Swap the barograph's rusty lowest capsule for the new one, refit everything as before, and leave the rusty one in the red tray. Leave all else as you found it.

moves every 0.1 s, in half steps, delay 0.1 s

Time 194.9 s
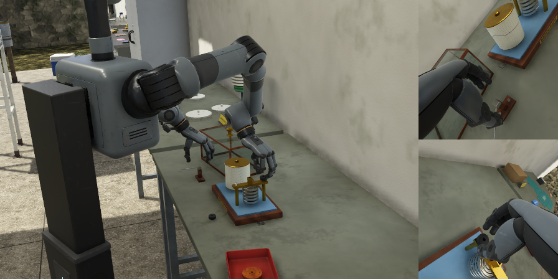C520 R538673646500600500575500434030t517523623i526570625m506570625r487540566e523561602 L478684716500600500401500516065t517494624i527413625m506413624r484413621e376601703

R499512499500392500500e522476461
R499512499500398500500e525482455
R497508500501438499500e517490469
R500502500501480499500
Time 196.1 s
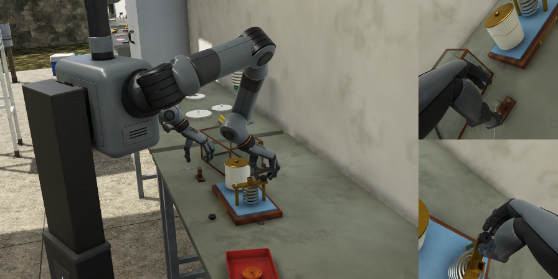C520 R538676646502600499598499518024t517526623i525566625m506567625r487540566e529555592 L478684716500600500401500516065t517494624i527413625m506413624r484413621e376601703

R500500500500502500500t500498500i500495500m500495500
R500500500500504500500i500499500m500495500
R499500499500506500500t500501500i500498500m500499500
R499500499500512500500t501510498i500495498m500497498r500500499
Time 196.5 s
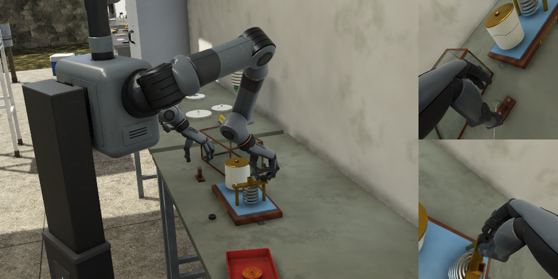C520 R539675646502600500599498515021t517524624i525563625m506562625r487540566e529556593 L478685716500600500401500516065t517494624i527413625m506413624r484413621e376601703

R499500499500526500500t501516497i499492498m500494497r500500497
R500500500500544500500t501516496i499492497
R500500500500572500500i499491497m500494497r500500497
R501500499500596500500t502515496m500493497r500500497
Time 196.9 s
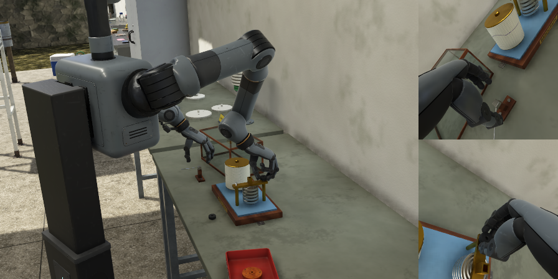C520 R538676646501600499600499495017t516528623i525562625m506561624r487540564e528558594 L478684716500600500401500516065t517494624i527413625m506413624r484413621e376601703

R501500499500606500500t503517495i499490497m500492497r500500497
R501500499500608500500t504519494i499489496m500491496r500500497
R500500497500610500500t504520494r500500497
R500500497501610501500
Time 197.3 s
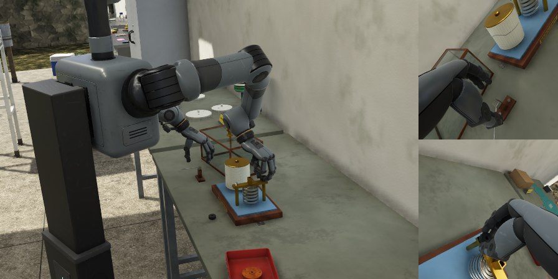C520 R538676645501600499568499427017t516528623i525562625m506561624r487540560e526570599 L478685716500600500401500516065t517494624i527413625m506413624r484413621e376601703

R500500497501610501500r500501498
R500500497500610500500
R500500497500610500500
R499500499501608499500t503521494m500492497r500501499
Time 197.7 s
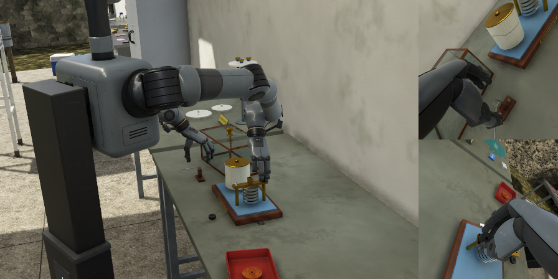C520 R538676645499600499489499401017t516527623i525561624m506560624r487541558e525583599 L478685716500600500401500516065t517494624i527413625m506413624r484413621e376601703

R499500499501608499500
R500500497501610501500
R500500497501610501500
R499500499500610500500e539498416
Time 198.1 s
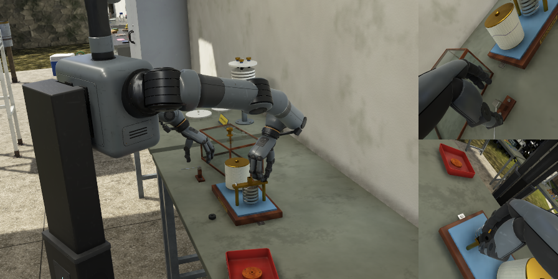C520 R537676645499600500420499440017t516527623i525561624m506560624r487542557e529591591 L478685716500600500401500516065t517494624i527413625m506413624r484413621e376601703

R499500499501610499500
R499500499501610499500
R499500499503610500500
R499500499503610500500
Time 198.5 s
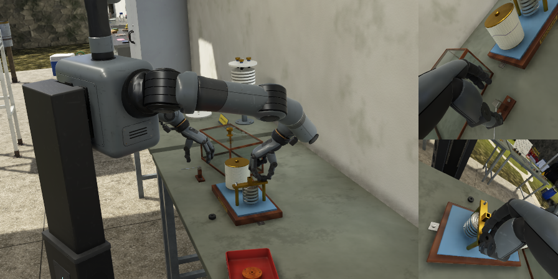C520 R537676645500600500402500520017t516528623i525561624m506561624r487542557e537590571 L478685716500600500401500516065t517494624i527413625m506413624r484413621e376601703

R499500499501610499500
R500500500501608499500
R499500501503596500500
R497500500501582499500
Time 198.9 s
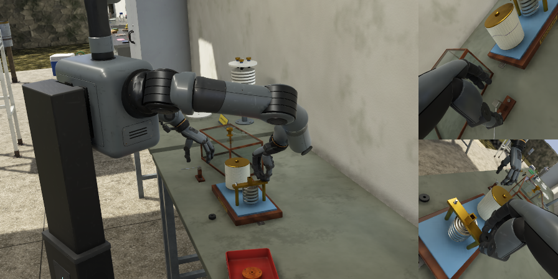C520 R538676645500600499449501586017t516528623i525562624m506561624r487542557e539585552 L478684716500600500401500516065t517494624i527413625m506413624r484413621e376601703

R497500500501572499500t505520494m500491496r500501499
R496500502503562500500
R493500502501550501500
R493498502500548500500e481408601
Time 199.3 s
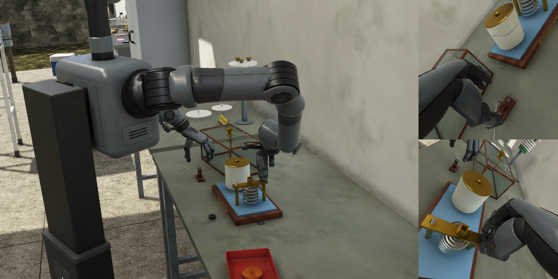C520 R538676645500600500503500600017t517528623i525562624m506561624r486543556e540569556 L479684716500600500401500516065t517494624i527413625m506413624r484413621e376601703

R497498503500548500500e478436580
R497498503499556499500e484468550
R497498503499568499500e488488540
R499498501499578499500e493504531
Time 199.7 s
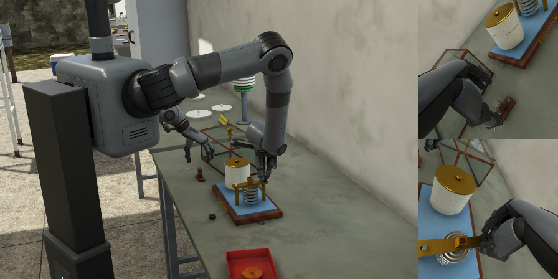C520 R538676646499600501541499591017t517527624i525561624m506560624r486543556e537556571 L478685716500600500401500516065t517494624i527413625m506413624r484413621e376601703

R500498503500590497500e503536514 L499500501
R499500501499602499500e511574499
R500500500497608500500e506582511
R500500500497610500500 L503502500
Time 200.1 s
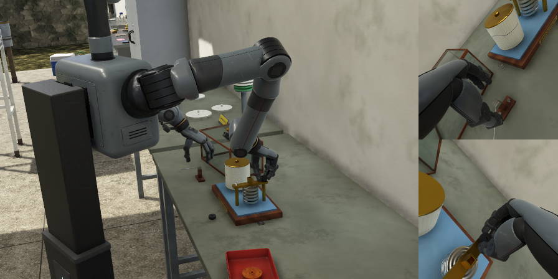C520 R538676646500600501589499545017t517527624i525561624m506560624r486543556e537563574 L478684716500600501401500516065t517494624i527413625m506413624r484413621e376601703

R500500500499610499500t503522493i499490497m500493497
R500500500499606499500e480544555
R497498500499572499500
hold
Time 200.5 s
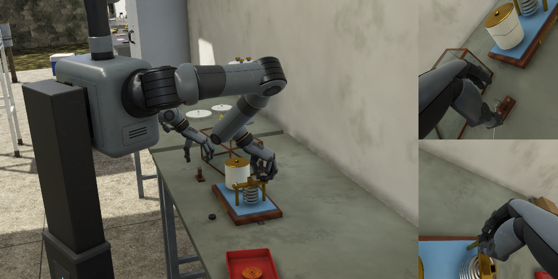C520 R538676646500600501593500464017t517527624i525561624m506560624r486543556e535575584 L478685716500600500401500516065t517494624i527413625m506413624r484413621e376601703

R500500500499504501500
hold
R500500500500500500500
Rt502518494i499491497m500493497
